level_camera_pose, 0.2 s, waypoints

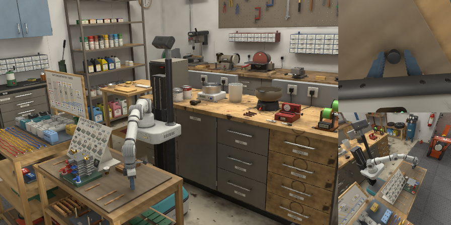R -257 920 1590, 1 100 1, 22 1 -98, 37. Base. Camera 954, -1 29 96, 100 5 0
R436730648501600501522501402037 B500500500

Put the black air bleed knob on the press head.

R436730648501600501522501402000
